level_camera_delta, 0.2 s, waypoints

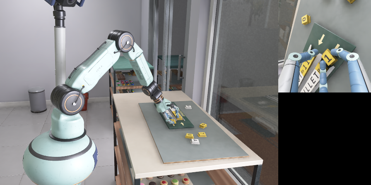R 213 611 1366, 58 81 8, -80 59 -9, 35, tips 0 -28 146, 24 13 147, -20 6 144. Base. Camera 658, 0 31 95, 100 -1 0

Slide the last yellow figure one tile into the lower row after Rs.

R500503501499500500514t500497500i503502500m489511503 B500500500
